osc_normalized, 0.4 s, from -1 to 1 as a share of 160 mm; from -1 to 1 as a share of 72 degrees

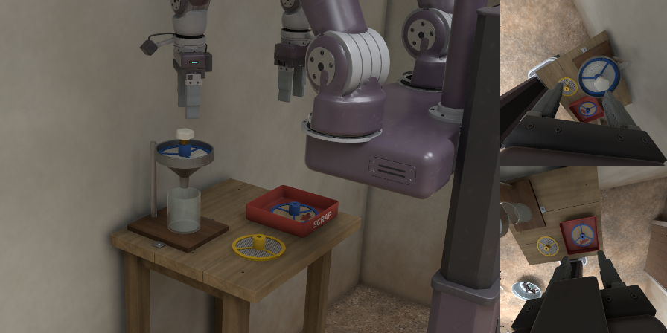R 410 -238 305, 1 0 -100, 0 -100 0, 52. L 491 47 319, 1 -1 -100, 77 -64 2, 75. Base. Camera -432 1190 746, 52 -78 -36, -82 -57 4

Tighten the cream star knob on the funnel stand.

[-0.002, 0.002, 0.001, 0.000, 0.000, 0.000, -0.10, -0.389, 0.362, 0.110, 0.000, 0.000, 0.000, -0.60, 0.000, 0.000, 0.000]
